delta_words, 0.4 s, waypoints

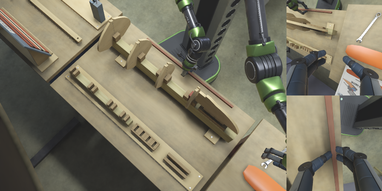R 241 1407 650, 8 99 9, 67 -12 74, 6, tips 0 -13 144, 12 10 146, -12 10 146. L 490 1101 132, -31 91 29, 76 42 -50, 42, tips 0 31 145, 12 -29 146, -12 -29 146. Base. Camera 1424, -1 94 34, 100 1 0

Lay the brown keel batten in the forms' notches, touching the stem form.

R left 1 up 34 away 1 close 6t500520490i500483492m500483492 L right 0 close 1t500500500i500500500m500500500 B500500500
